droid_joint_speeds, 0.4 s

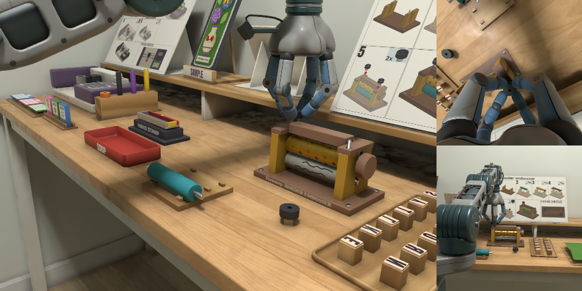R joints 63 -53 60 25 -2 94 -16, 656 -239 121, 0 0 -100, 99 14 0, 21, tips 0 -19 155, 21 0 156, 0 21 155, -19 0 155. Torso joints 515. Base. Camera 87 -639 280, 65 69 -32, 73 -69 1

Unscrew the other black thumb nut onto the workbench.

[0.02, -0.03, 0.08, -0.15, 0.07, 0.08, -2.16, 0.96, 0.000, -0.002, 0.000, -0.001, -0.003, 0.000, 0.000, 0.000, 0.000, 0.000, -0.003, 0.000, 0.001, 0.000, 0.000, 0.000]
